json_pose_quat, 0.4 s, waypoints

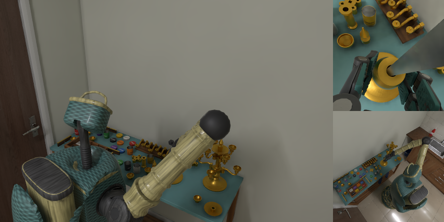R 612 -30 131, 29 47 -83, 85 -53 -1, 47. Camera -463 -869 1174, 68 57 -46, 66 -75 4
{"arm": {"position": [0.612, -0.030, 0.131], "rotation": [0.143, -0.839, -0.461, -0.250], "gripper": 0.047}}

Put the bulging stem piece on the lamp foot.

{"arm": {"position": [0.611, -0.032, 0.078], "rotation": [0.142, -0.840, -0.461, -0.248], "gripper": 0.038}}
